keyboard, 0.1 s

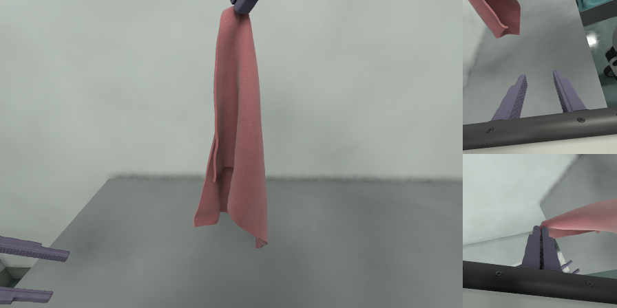R 16 -37 372, -53 64 56, 40 77 -50, 3. L -297 354 233, 78 58 23, 8 28 -96, 50. Base. Head -3 29. Camera 757, 0 48 88, 100 0 0

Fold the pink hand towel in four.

R> a1 r1 w4 x2 L> a1 s1 B -5 0 -0.1
